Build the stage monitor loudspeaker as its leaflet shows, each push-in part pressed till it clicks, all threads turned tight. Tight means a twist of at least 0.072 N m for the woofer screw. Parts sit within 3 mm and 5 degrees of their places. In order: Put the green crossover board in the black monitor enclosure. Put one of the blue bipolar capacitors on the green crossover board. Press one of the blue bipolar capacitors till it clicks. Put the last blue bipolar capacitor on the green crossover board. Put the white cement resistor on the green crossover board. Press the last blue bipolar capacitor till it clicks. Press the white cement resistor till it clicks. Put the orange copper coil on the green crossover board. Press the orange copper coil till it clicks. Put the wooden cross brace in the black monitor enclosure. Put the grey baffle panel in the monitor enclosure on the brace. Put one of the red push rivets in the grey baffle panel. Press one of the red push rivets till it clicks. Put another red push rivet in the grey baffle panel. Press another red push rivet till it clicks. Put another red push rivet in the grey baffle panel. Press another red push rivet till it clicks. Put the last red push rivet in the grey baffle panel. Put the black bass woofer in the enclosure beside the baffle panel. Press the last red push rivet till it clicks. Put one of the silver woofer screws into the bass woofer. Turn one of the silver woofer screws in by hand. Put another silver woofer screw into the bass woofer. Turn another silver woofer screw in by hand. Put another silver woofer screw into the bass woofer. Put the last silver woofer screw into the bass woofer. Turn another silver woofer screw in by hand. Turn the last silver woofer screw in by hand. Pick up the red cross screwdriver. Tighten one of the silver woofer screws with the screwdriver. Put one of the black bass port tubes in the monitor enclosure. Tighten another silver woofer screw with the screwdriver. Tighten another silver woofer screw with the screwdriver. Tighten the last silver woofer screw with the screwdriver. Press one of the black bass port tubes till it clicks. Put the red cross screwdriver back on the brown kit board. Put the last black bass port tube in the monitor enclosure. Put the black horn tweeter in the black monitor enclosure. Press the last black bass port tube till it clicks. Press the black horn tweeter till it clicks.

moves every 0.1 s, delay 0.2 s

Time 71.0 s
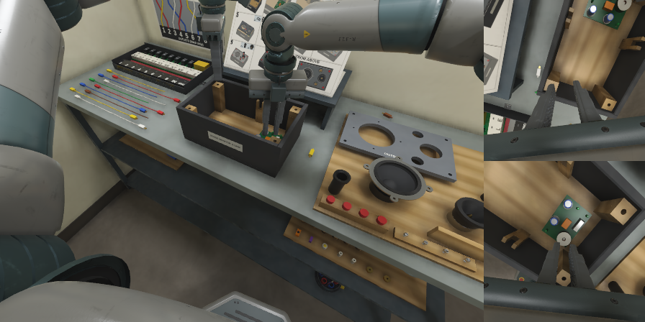C550 R522605364500600500600500498031e588523312 L483590411500600500497500400035e421522352

R555484470500517500500 L544499463e518493502
R559494468499517500500 L552498457e524491502
R560497467499517500500 L553499456e528491502
R559498467499517500500e550493465 L553499456e531493503
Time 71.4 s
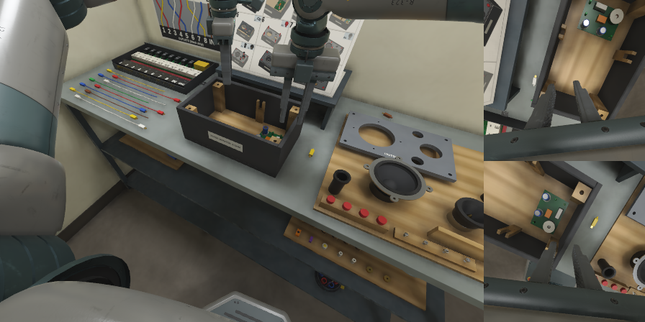C550 R535592358500600501598500480032e602514304 L492591404500600500497500400035e424520353

R559499468500517500500e548494462 L552499456e534493502
R559498468500517500500 L553499455e537493502
R559498467499517500500 L553499455e540494501
R559498467499517500500 L553499455e542494500
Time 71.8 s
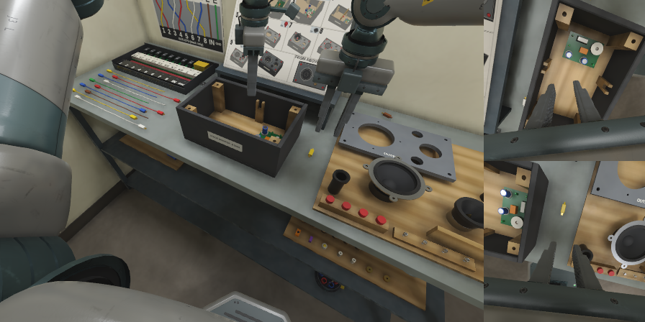C550 R556591347500600500591500460032e620511291 L510590389499600500497500400035e433517353

R559499467499517500500 L553499456e544495498
R559499468499517499500 L553499456e546494496
R559498468499517499500 L552499456e547496495
R558498468500517499500 L552499457e549497493
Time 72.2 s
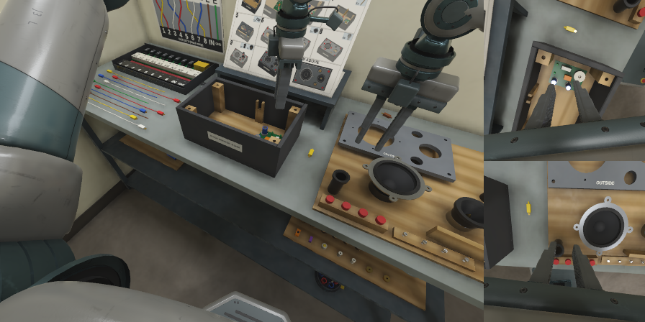C550 R577591336499600500581501441032e636511275 L529591374499600500497500400035e447513353

R558498468500517500500 L550500458e548499492
R558498468500517500500 L541499465e541499492
R556498469499516500500 L530499473e530500493
R545498474499514499500 L516499485
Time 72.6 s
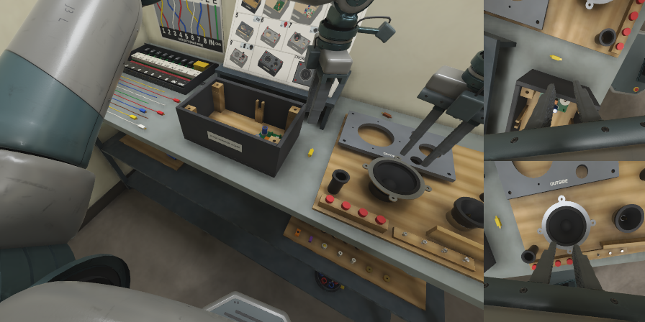C550 R598591325500600501567501426032e649513257 L548590360499600500497500400035e464511351

R532499481499511499500
R517498490
hold
R501499499
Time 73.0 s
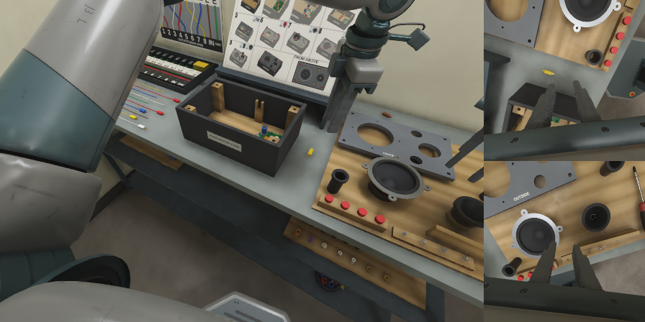C550 R615590316499600500553501415032e656517242 L556590353499600500497500400035e471511349

hold
hold
hold
hold
hold
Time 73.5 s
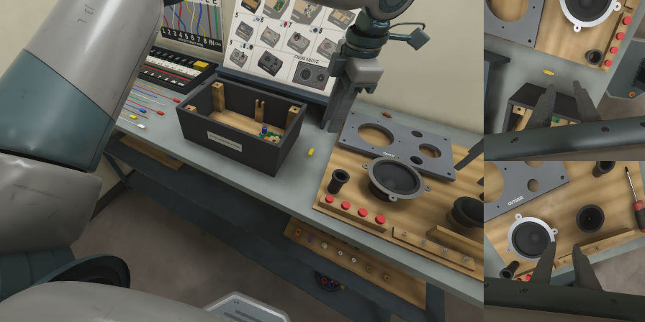C550 R617590315500600500551500414032e657518240 L556590353500600500497500400035e472511349

R497499500
hold
R497499500
hold
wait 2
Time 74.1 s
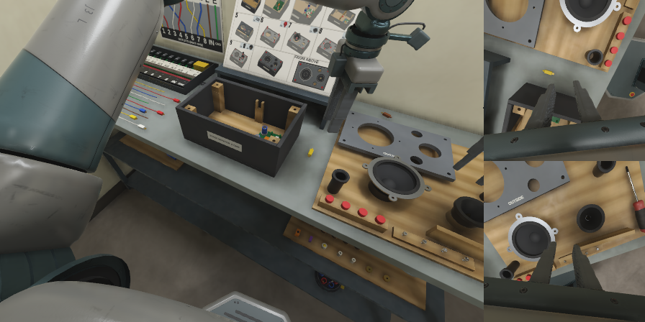C550 R617590315500600500551500414032e657518240 L556590353500600500497500400035e472511349

B500500498
B500498489
B500495475
B501492459
B501489446
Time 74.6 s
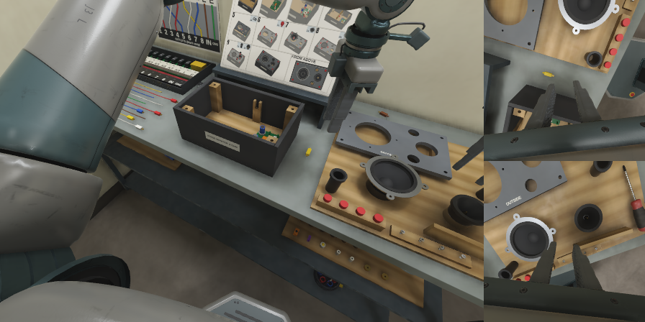C550 R617590315500600499551500414032e657518242 L556590353500600500497500400035e471511348

B500487436
B500485430
B500485426
B500485425
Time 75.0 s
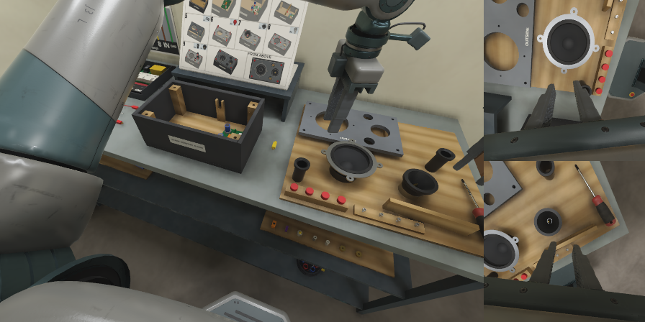C550 R617591315500600499551500414032e656518244 L556590353500600500497500400035e467511348

B500486428
B501487435
B501489444
B500491456
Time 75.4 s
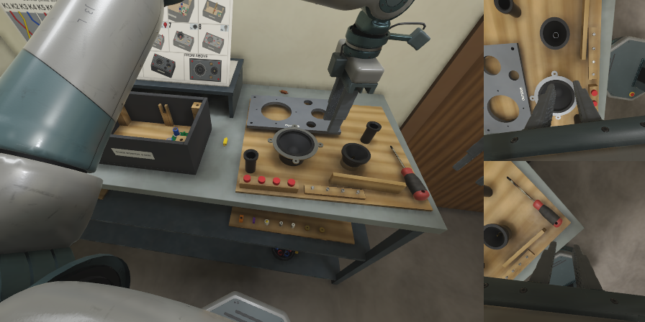C550 R617591315499600500551500414032e655518245 L556590353499600500497500400035e467511349

B500494470
B500497486
hold
hold
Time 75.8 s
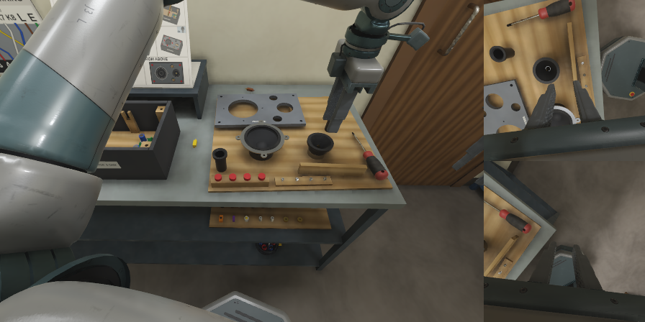C550 R616591316499600500551500414032e656518242 L556590353499600500497500400035e470511349

hold
hold
R500499498
hold
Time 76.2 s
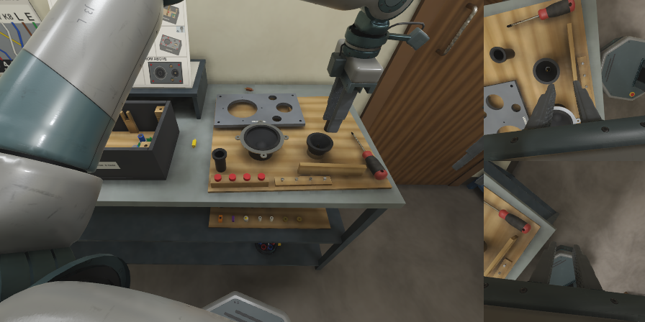C550 R617590315500600500551500414032e657517241 L556590353500600500497500400035e472511349

hold
hold
L502505496
L506512492
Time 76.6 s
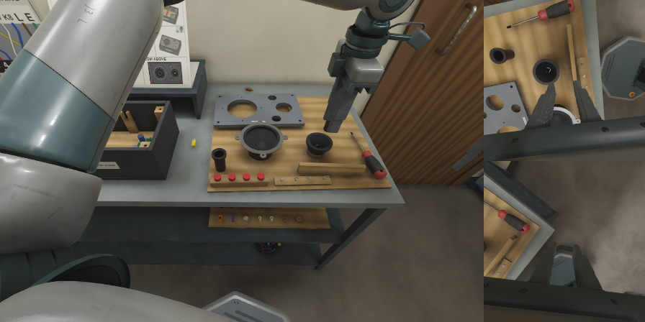C550 R617590315500600500551500414032e657518241 L556590353500600500497500400035e472511349

L513523486
L518533483
L519541481500501500500e526522500
L517543484500501499500e523524501
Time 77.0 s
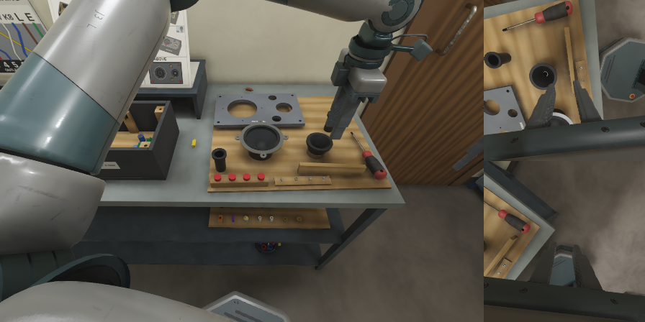C550 R617590315500600500551500414032e657518241 L559596350500600500497500400035e474513349

L510537489e516521502
L504527495e509518503
L500514498e504510502
L499505499
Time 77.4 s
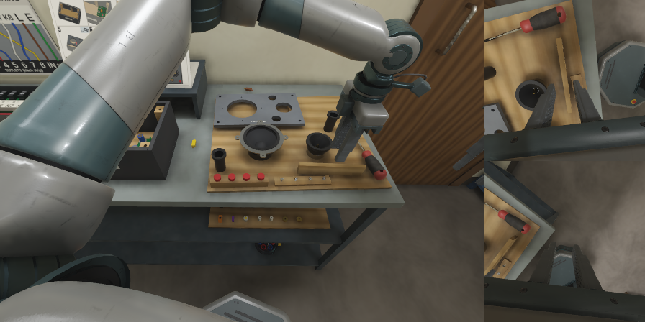C550 R617590315500600500551500414032e657518241 L565610345500600500496500400035e482520349

R499499499
hold
hold
L499506500
L499513500
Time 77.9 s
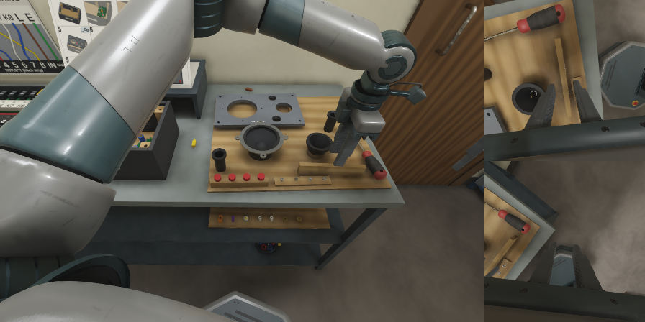C550 R617591315500600500551500414032e657518241 L565613345500600500496500400035e483522350

L499522500
L500526500
L499526499
L499521499e506513501
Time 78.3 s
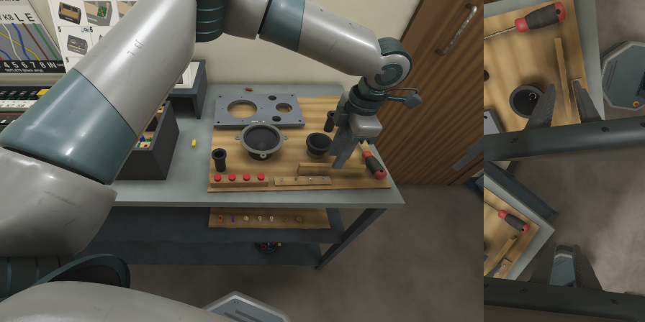C550 R617591315500600500551500414032e657518241 L565617345500600500496500400035e483525351

L499512499
hold
hold
hold
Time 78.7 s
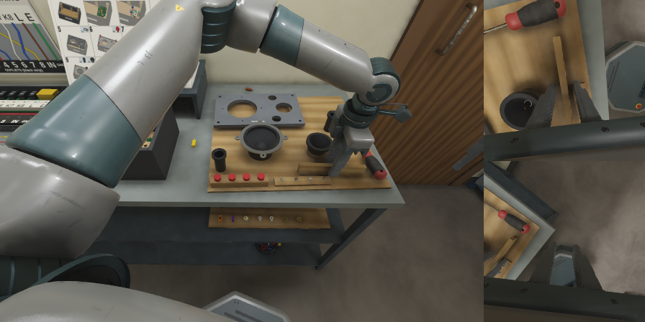C550 R617591315500600500551500414032e657518240 L565625345500600500496500400035e485529351

L499499499500500500465
hold
hold
hold
hold
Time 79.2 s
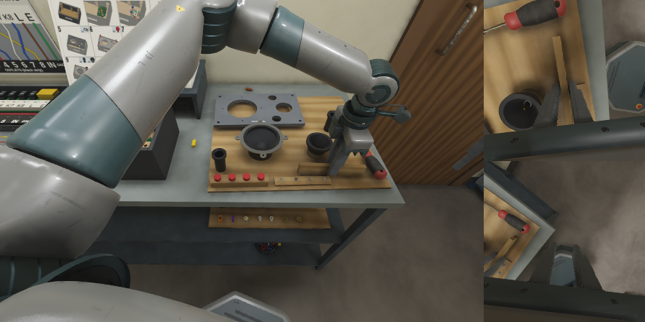C550 R617590315500600500551500414032e657518241 L565625345500600500496500400011e485529351

hold
L498489500
L497477500
L489459501500497500500
L479450502500493500500e477469499
L462454505500488500500e461467502
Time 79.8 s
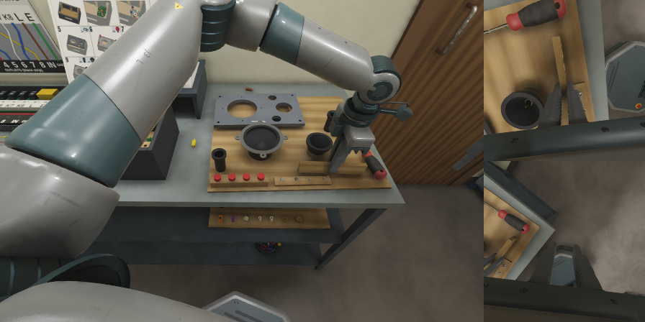C550 R617591315500600500551500414032e657518240 L565622345500600500496500400011e484527351

L447466506500485500500e450471504
L436479508499482500500e441479506
L433484509499481500500
L432487509499481501500
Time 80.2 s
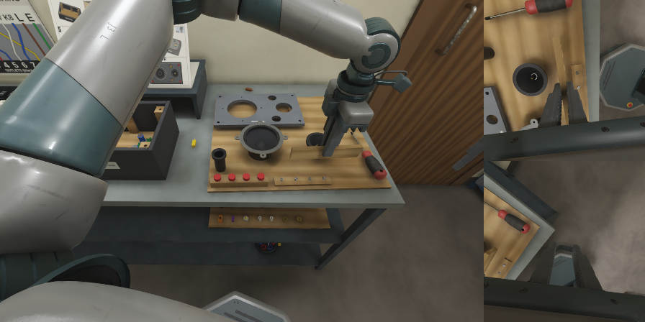C550 R617590315500600500551500414032e657518241 L554607347501600501508501400011e471516351

L431488508499481501500
L431489508500481501500e436490496
L431489508500481501500e436490492
L432488509500482501500e436492489
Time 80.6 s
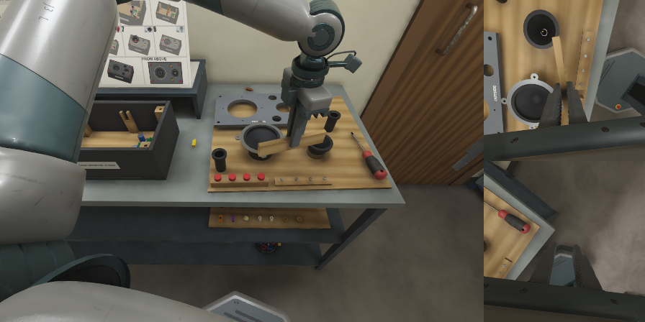C550 R617590315500600500551500414032e657518240 L531602350501600500531500405011e449511352

L432488509499482501500e435497487
L431488509499481501500e435500484
L432488509500481501500e435503481
L432488509500481501500e435504477
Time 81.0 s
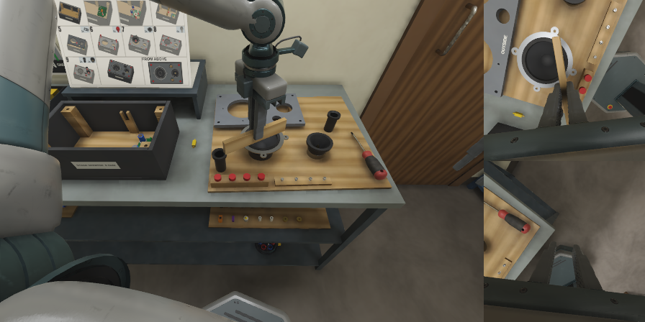C550 R617590315500600500551500414032e657518240 L510599353501600500549500413011e425508348

L432488508500482501500e438507475
L432489508500481501500e439510472
L433488509500481501500e442514471
L432489509500481501500e445517469
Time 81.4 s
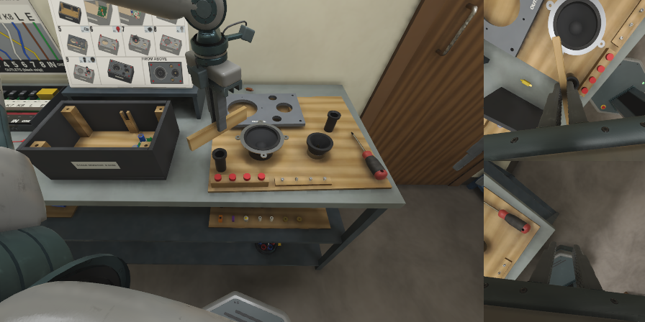C550 R617590315500600500551500414032e658518240 L484594356501600500570499428011e401509340

L433488509500482501500e446525469
L432488509500482501500e449532470
L432488509500481501500e454532469
L432488509500481501500
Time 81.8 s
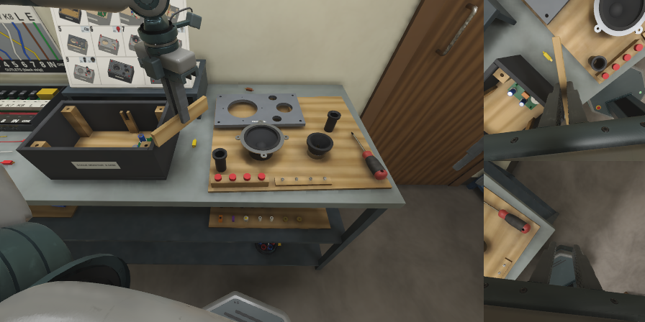C550 R617590315500600500551500414032e658518241 L460591359501600500584499446011e380515329

L432488509500481501500
L433487509500481501500
L433488509500481501500
L434492509500481501500
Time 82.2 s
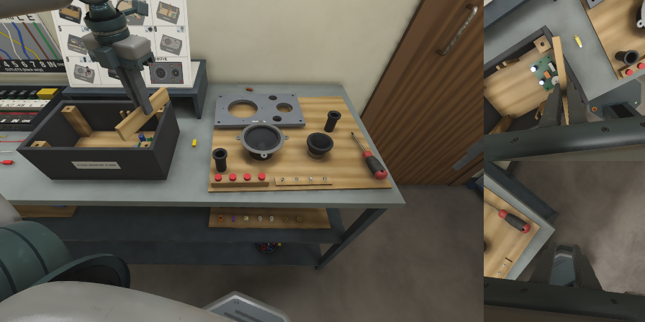C550 R617590315500600500551500414032e658518241 L436587362501600500594499467011e364527317

L438497508500482501500
L456508506500485502500
L477517503500488502500
L493516501
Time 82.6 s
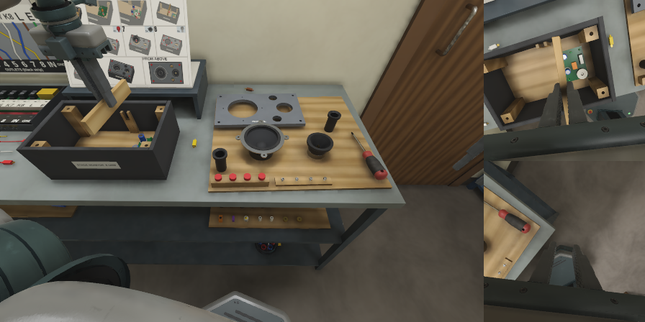C550 R617590316500600500551500414032e658518241 L413584365502600499599498489011e355538306

L499508500501497501500
hold
hold
hold
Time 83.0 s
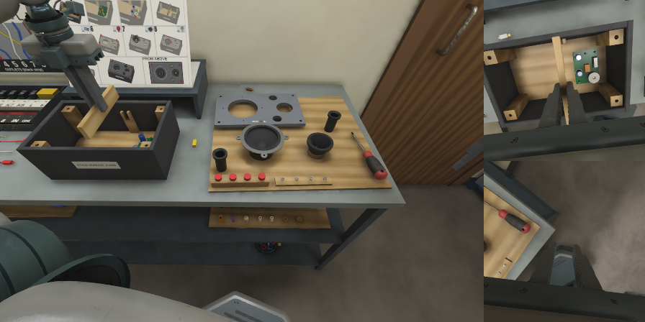C550 R617590316500600500551500414032e658518241 L408589366500600499600500500011e353542304

hold
hold
L501498499
L502498499
hold
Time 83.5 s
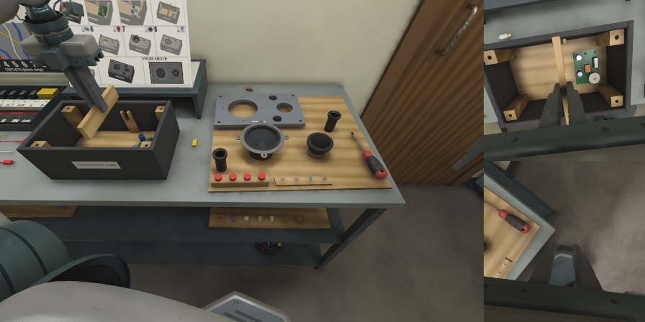C550 R617590316500600500551500414032e658518241 L407590366500600500600500500011e353542304

hold
hold
L501503499500500505500e504490505
L501507499500500510500
L502511499500500514500
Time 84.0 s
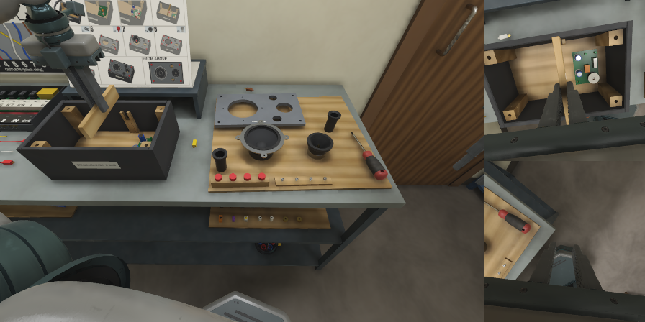C550 R617590316500600500551500414032e658518241 L408589366500600500600500500011e353542304

L503512499500500514500
L502513499500500511500
L501511498500500507500
L500507498
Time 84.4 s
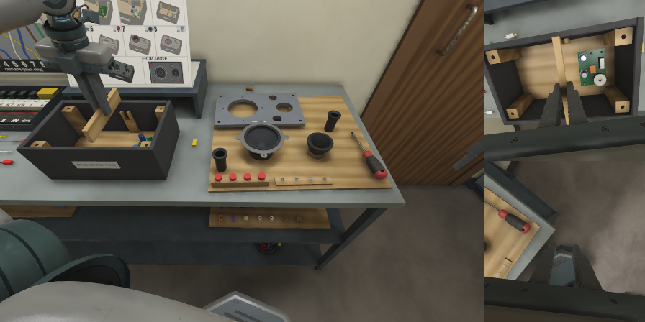C550 R617590316500600500551500414032e658518241 L408593367486599500599514500011e356537309

hold
L500500499
hold
hold
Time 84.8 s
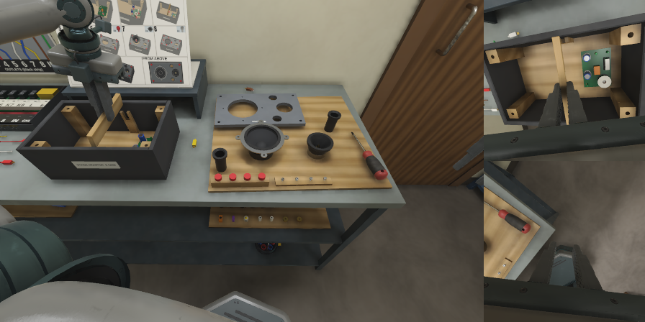C550 R617590315500600500551500414032e658518241 L408596366480598499598520500011e358536311

L500503499
L500508499
L500512499
L501513499
L501511498
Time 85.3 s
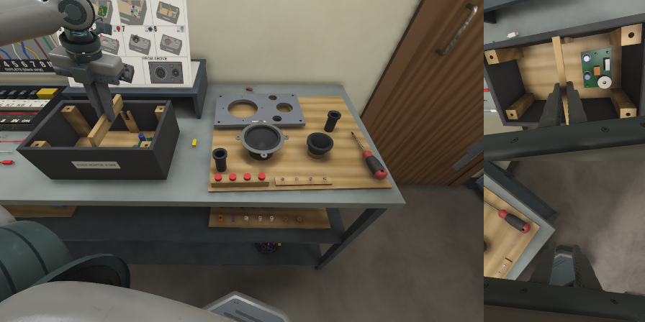C550 R617590316500600500551500414032e658518241 L408598366480598499598520500011e358536311

L501508499e501505503
L502505499e501504503
L503502499
L504501498
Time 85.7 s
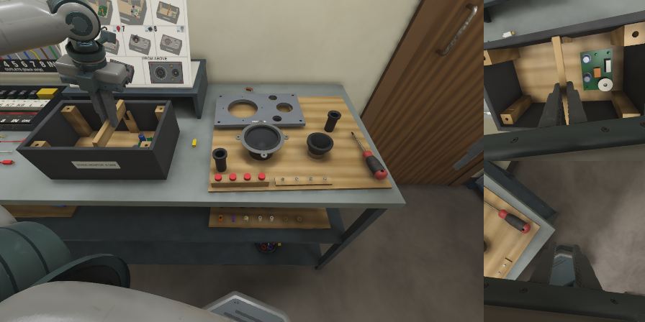C550 R617590316500600500551500414032e658518241 L409602366480598499598520500011e358538311

L504500499500500500500
L503501499500500498500
L503502499500500495500
L502503499500500491500
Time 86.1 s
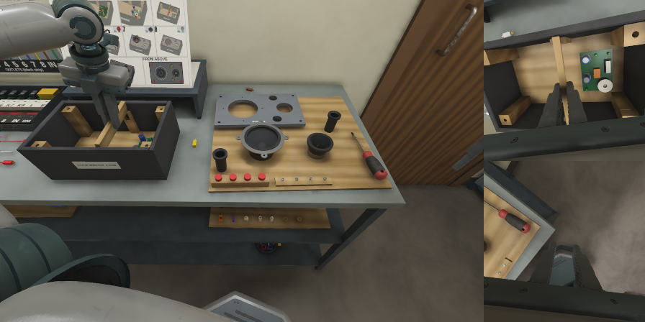C550 R617590316500600500551500414032e658518241 L409603366479598500598521500011e358538312

L501504499500500489500
L500505499500500488500
L500505499501500488500
L499505498501500490500
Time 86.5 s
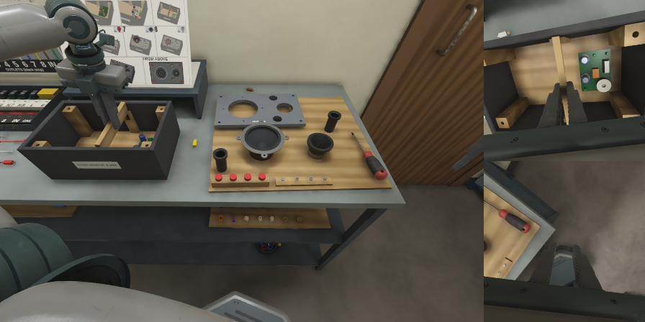C550 R617590316500600500551500414032e658518241 L409604367486599499599514500011e356541309

L499504498500500492500
L500502498500500495500
hold
hold
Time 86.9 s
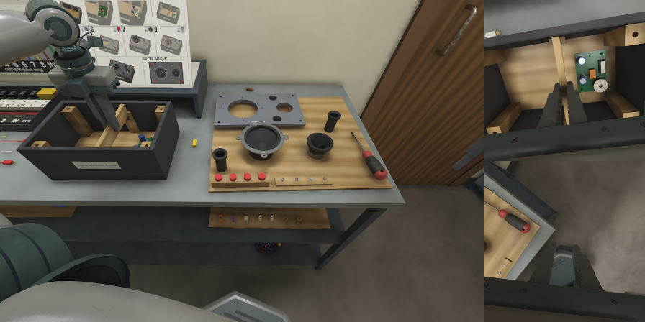C550 R617590316500600500551500414032e658518241 L408606366498600500600502500011e353546304

hold
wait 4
L500503498
L500508498
L500511498
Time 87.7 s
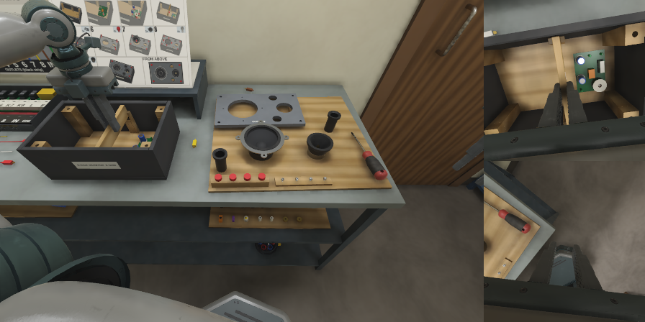C550 R617590316500600500551500414032e658518241 L408607366500600500600500500011e352547303

L500510499
L500506499
hold
hold
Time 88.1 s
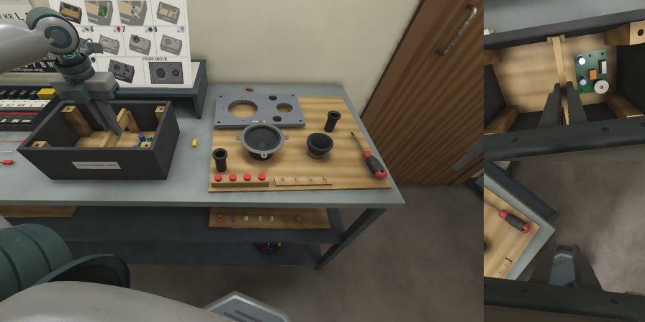C550 R617590316500600500551500414032e658518241 L408610366500600500600500500011e352548302

hold
L500503499500500500514
hold
hold
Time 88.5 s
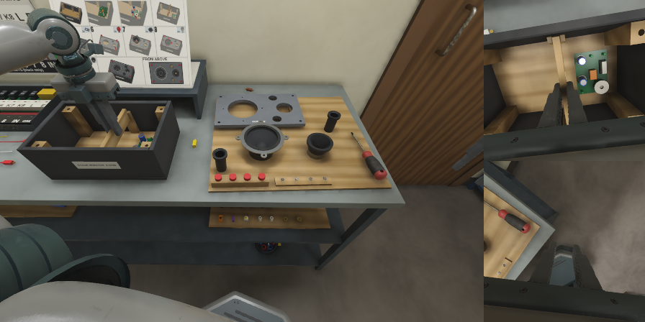C550 R617591316500600500551500414032e658518241 L408610366500600500600500500011e352548303

hold
hold
hold
hold
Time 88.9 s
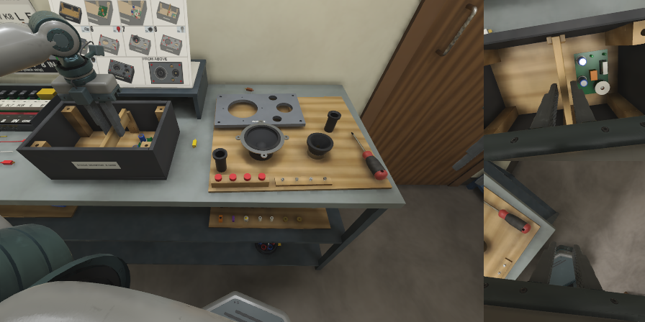C550 R617590316500600500551500414032e658518241 L408611366500600500600500500025e352548302

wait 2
L500489499
L501477499
L503459500
L507449502
L522450508
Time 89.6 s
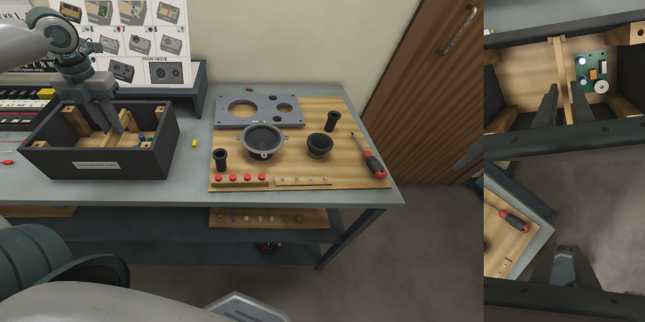C550 R617590316500600500551500414032e658518241 L408608366500600500600500500025e352548302

L537460514500500500540
L551477520500499500540
L558491523500499500540e538464543
L561499524500499500534e542466543
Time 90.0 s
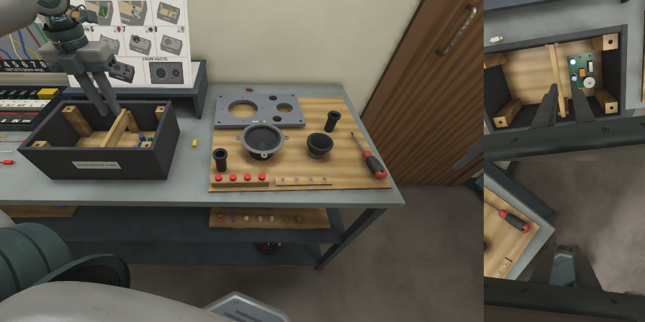C550 R617590316500600500551500414032e658518241 L415592369500600500600500500027e356540309

L561501525e545469542
L560502525e548475541
L561502524e550479539
L561502524e552483537
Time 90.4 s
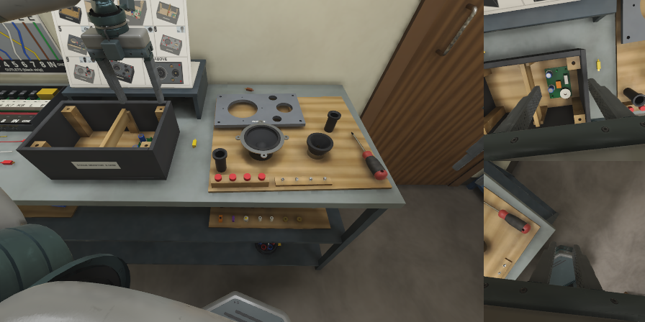C550 R617590315500600500551500414032e658518241 L435590378500600499600500501092e370528323

L561502524e555486536
L561502525e556490534
L560502525e558492532
L561502525501499499500e560494529
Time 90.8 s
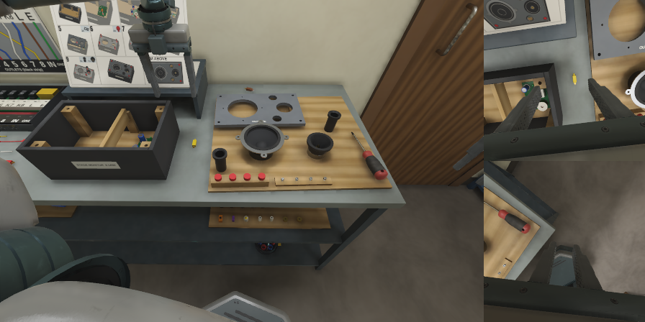C550 R617590315500600500551500414032e658518241 L456591387500600499600500501092e387520337

L560502524
L560502524
L560501524
L560502525
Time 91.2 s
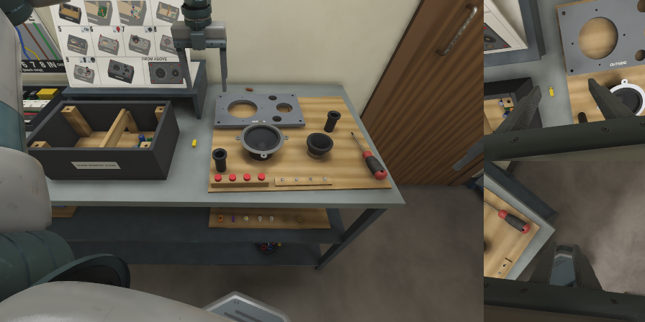C550 R617591315500600500551500414032e658518240 L477592396500600499600500502092e408518347

L560502525e571506516
L560502525501499500500
L559502525
L557507524
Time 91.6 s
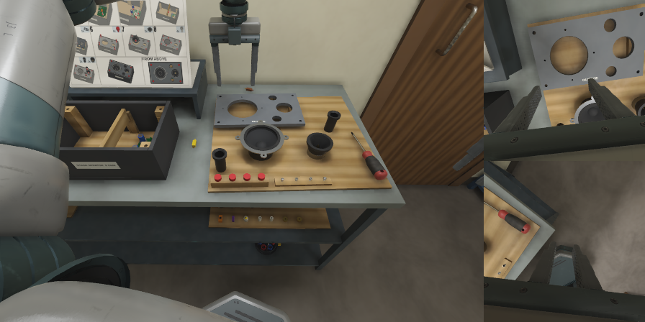C550 R617590315500600500551500414032e657518240 L499593405500600499600500502092e431520354

L552512522
L535519514
L517522507
L502516502
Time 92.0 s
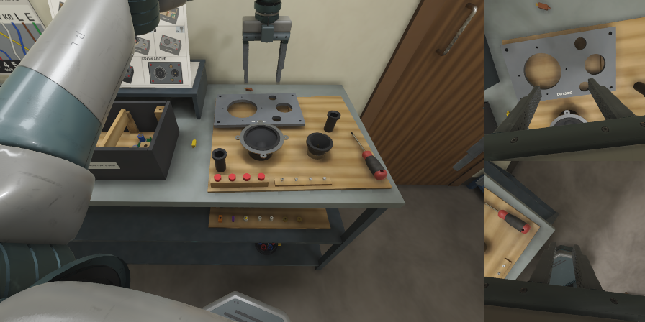C550 R617590315500600500551500414032e657518240 L519595414500600499600500503092e456525357

hold
hold
hold
hold
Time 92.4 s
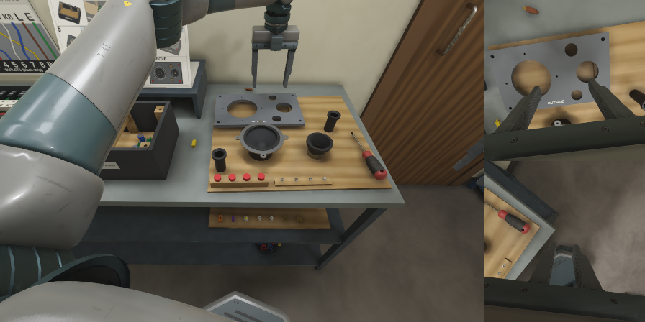C550 R617590315500600500551500414032e657518240 L524601416500600500600500503092e462529357

hold
L498500499
L498504499
L498510499e505506501
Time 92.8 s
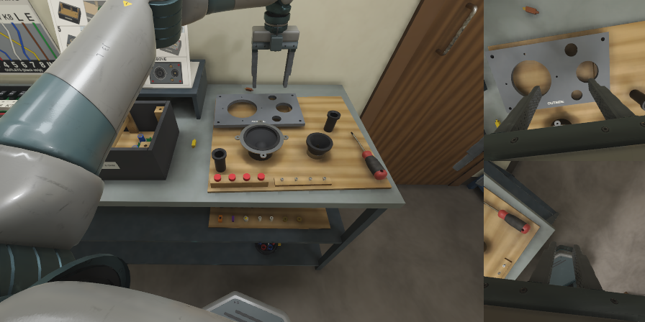C550 R617590315500600500551500414032e657518240 L524601416500600500600500503092e461529357

L498523500e504512502
L498537500e503519503
L498546500
L498548500
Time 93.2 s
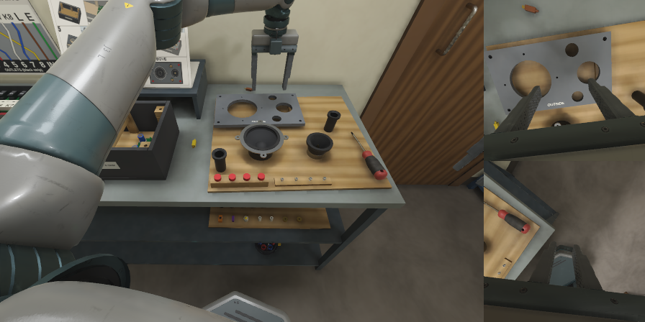C550 R617590315500600500551500414032e657518240 L524605416500600500600500503092e461531357

L498541500
L498531499
L499519499
hold
